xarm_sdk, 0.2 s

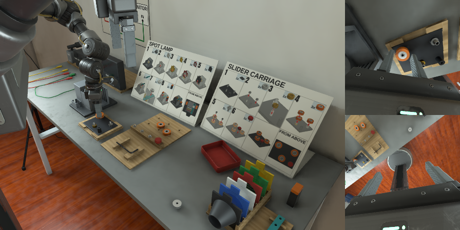R 360 -140 476, 0 0 -100, 0 -100 0, 110. L 329 340 42, 0 0 -100, -22 -97 0, 42. Base. Camera 237 -699 680, 33 77 -55, 92 -40 0
right.set_servo_cartesian([360.4, -140.3, 476.3, -180.0, 0.0, 0.0])
right.set_gripper_position(850)
left.set_servo_cartesian([329.4, 340.2, 41.8, -179.9, -0.1, -12.9])
left.set_gripper_position(323)
base.move(0.0, 0.0, 0.0)

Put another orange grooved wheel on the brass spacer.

right.set_servo_cartesian([360.4, -140.7, 476.2, -180.0, 0.0, 0.0])
left.set_servo_cartesian([352.6, 322.9, 66.5, -179.9, -0.1, -11.6])
